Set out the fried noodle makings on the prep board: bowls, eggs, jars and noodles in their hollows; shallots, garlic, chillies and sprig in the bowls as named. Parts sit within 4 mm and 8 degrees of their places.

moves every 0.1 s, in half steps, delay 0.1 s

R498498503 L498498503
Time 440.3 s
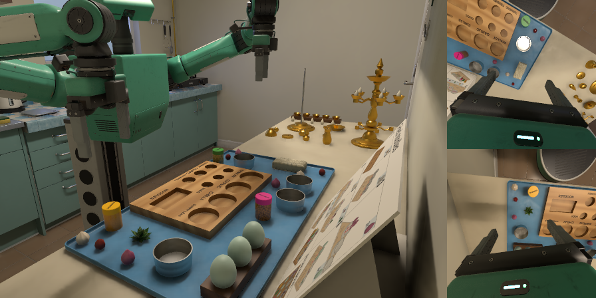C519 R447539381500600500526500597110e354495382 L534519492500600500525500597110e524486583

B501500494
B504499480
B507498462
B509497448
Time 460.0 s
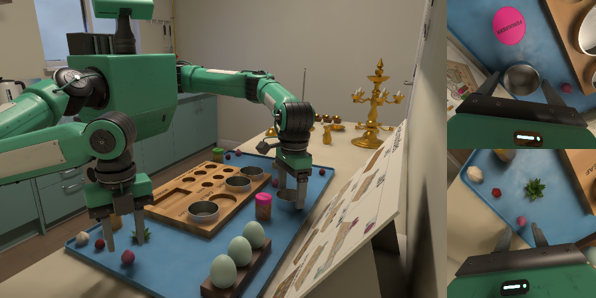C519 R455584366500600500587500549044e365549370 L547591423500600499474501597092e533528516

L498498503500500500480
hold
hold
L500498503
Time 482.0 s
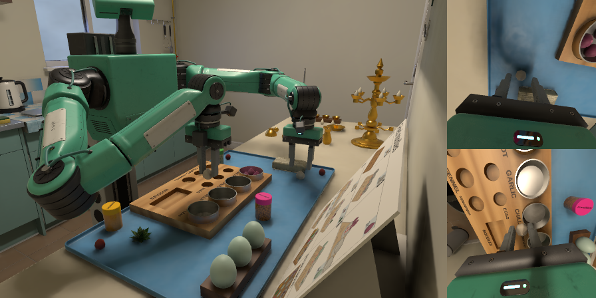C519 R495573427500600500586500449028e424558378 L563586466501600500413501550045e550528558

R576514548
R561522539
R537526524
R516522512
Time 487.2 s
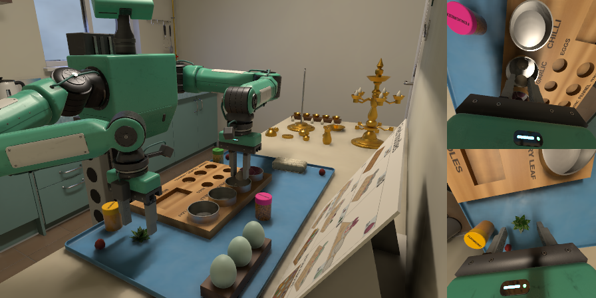C519 R456588386500600500586500449066e365544369 L514584442501600500413500550028e542529531

R499510502 L500522503
R500504503 L500512503
R500502503
R499500502500500500475 L499500502500502500510
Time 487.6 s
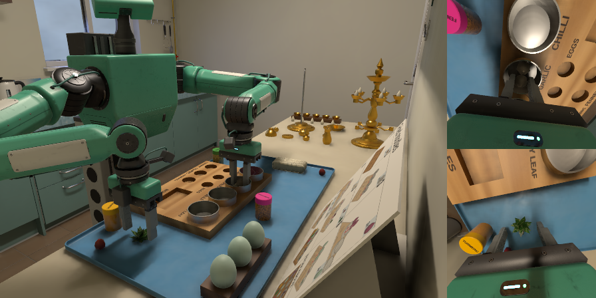C519 R456591386500600500586500449066e365544369 L514590442501600500413500550028e541532531

L499498502500502500504
hold
hold
hold
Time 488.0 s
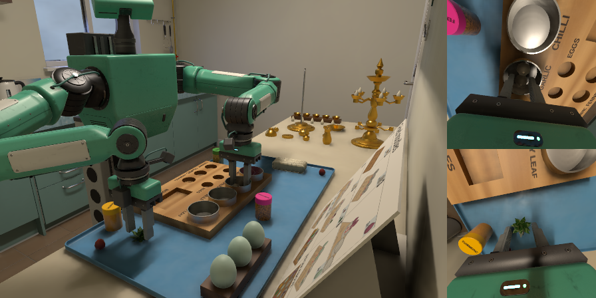C519 R456592386500600500586500449045e365544369 L514590442501600500414500551032e541532531

R499498504500500500494
R499492504 L500494503
R500480503 L499482504
R508460506 L497460508
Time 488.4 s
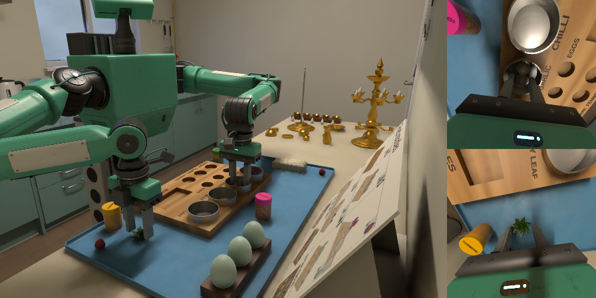C519 R456591386500600500586500449044e365544369 L514590442500600500414500551032e541532531

R525436513 L498434516
R548428522 L497424538
R571448532 L494444570
R582476540 L491472595499500502507
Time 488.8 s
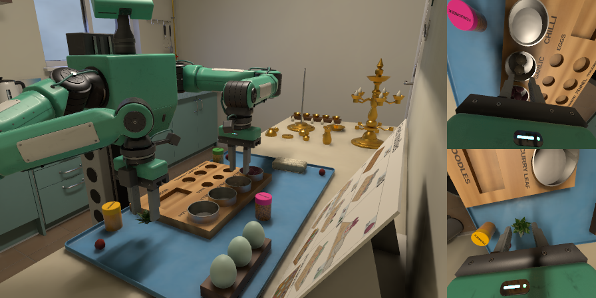C519 R461580389500600500586500449044e374546368 L513578446501600500414501551032e543525535

R588490542 L490490606
R587496541 L486496611
R579504538 L485498613
R565506530 L486500611
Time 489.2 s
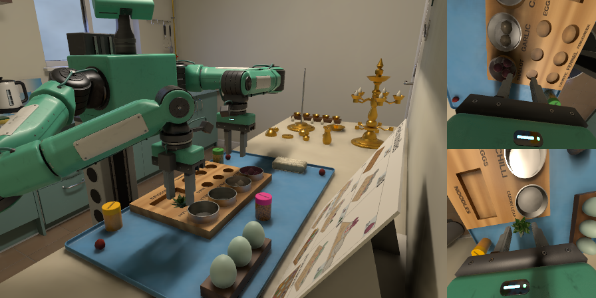C519 R480577397500600500586501449044e397552369 L511574467500600499414501551039e549524553

R542506521 L488500612
R519506511 L488504612
R504504505 L486510611
R500500503 L487524607
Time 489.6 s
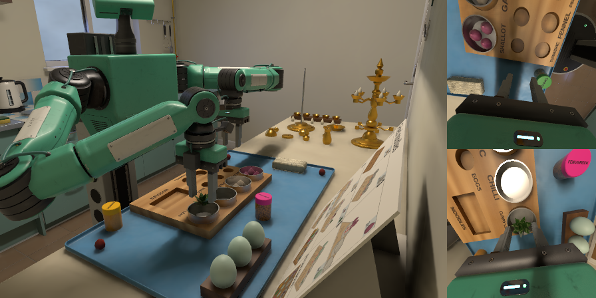C519 R490578402500600500586500449044e408555371 L508574491500600499414501551039e551525574

L490548589
L493558564
L494546535
L496526512501500498500
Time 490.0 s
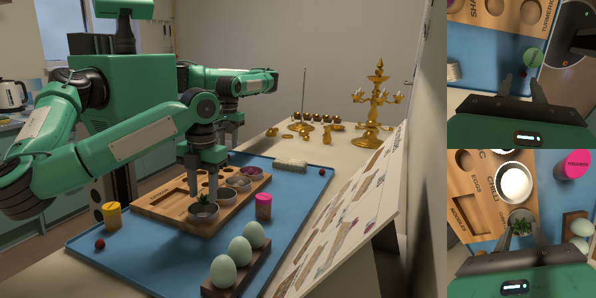C519 R490579402500600500586500449044e408555371 L506583510500600499414500551039e548531593

L498510503
hold
hold
hold
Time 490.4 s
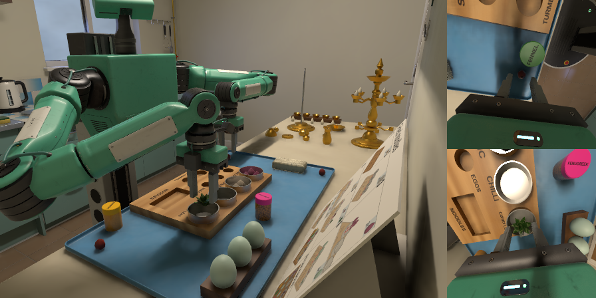C519 R490579402500600500586500449044e408555371 L506587511501600500414501551039e548533594

hold
R497504500 L499502502
R497516500 L500514503500498500500
R497528500498498499500 L499524504
R497532500 L498526503
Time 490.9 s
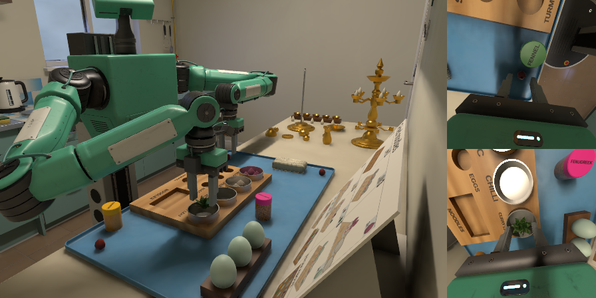C519 R490581402500600500586500449044e408555371 L506589512500600500413500550039e548534594

R497528500 L499522502
R497520500 L499516502
R499512502 L499510502
hold
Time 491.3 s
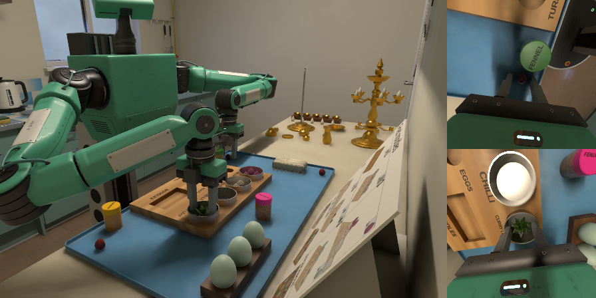C519 R490587402500600500586499450044e406558372 L506594512500600500413500550039e547536595

R499500502501500498510 L499500502500500500478
R499498502501500498505 L499498502
R499498502500500500500
R499498502
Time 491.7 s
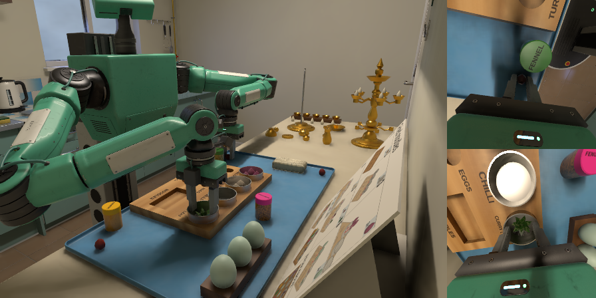C519 R490588402501600500586499450048e405558372 L506594512500600500413500550021e547537595

R499498502500500500497
L499498502500500500494
hold
hold
R499492502 L497494500
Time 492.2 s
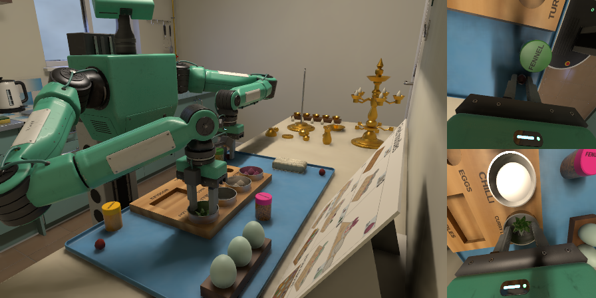C519 R490588402501600500586499450045e405558372 L506594512500600500413500550021e547537595

R499480502 L497482500
R496468499 L499462502
R488464496500502500500 L500430500
R471470489500508500494 L498416489500498500500
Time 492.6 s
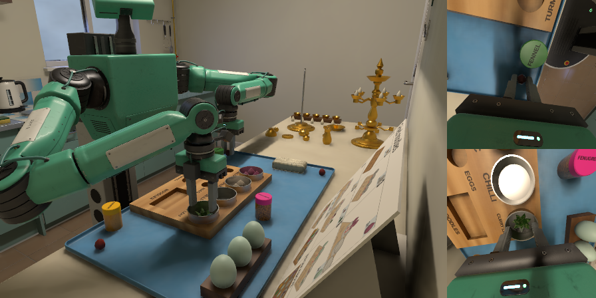C519 R490583401501600500586499450045e406556371 L506588512500600500413500550021e548535595

R444484479500514500500 L496428468500496500500
R422496468500520500500 L494454444502494501500
R409500461500526500500 L493480418502490501500
R403498460500528500500 L493494401500486500500
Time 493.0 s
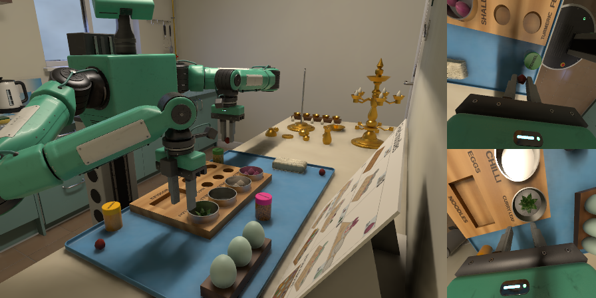C519 R477580396501600500580499440039e395553369 L505575503500600500412499547021e550528586

R403498460500528500500 L494500396498482499500
R404498462500528500500 L492500398498480499500
R403498464502528501500 L494498396498478499500
R405502463502528501500 L494498396498478499500
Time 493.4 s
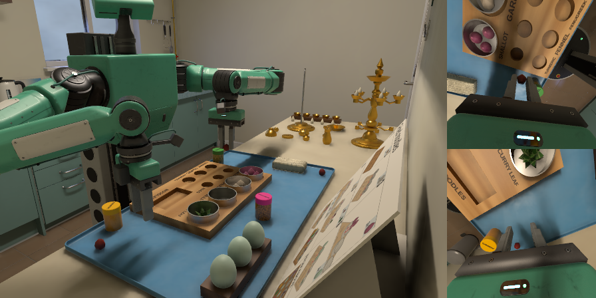C519 R456580386501600500565499424039e369544368 L504575480500600501406499534021e550528563

R413512464500526500500 L494500396498478499500
R425522470499520502500 L494500396498478499500
R453524483499512502500 L494500396498478499500
R476520492500506500500 L496500396497478500500
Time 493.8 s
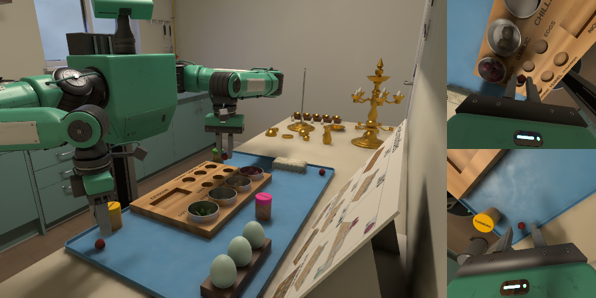C519 R439584379501600499551499414039e347528373 L503575457500600501402499518021e546527542

R491510499 L496500396497480498500
L494504399497482498500
L494514406498486499500
L498524422498488499500
